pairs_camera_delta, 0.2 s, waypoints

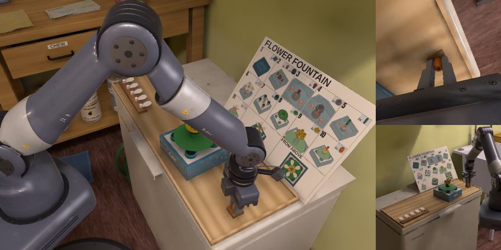R 127 214 828, -1 74 67, 26 64 -72, 17. Base. Camera 746, 0 -75 -67

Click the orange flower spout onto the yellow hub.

position x=+0 y=-9 z=-7 grip=-7 | base forward=+0 left=+0 turn_left=+0.0
